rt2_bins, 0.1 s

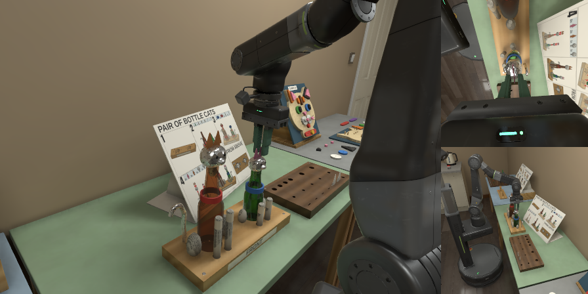R 380 -240 230, 1 0 -100, 98 -20 1, 14. Base. Camera 124 390 483, 48 -80 -35, -85 -53 5

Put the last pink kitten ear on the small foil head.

0 128 128 128 128 128 128 222 128 128 128
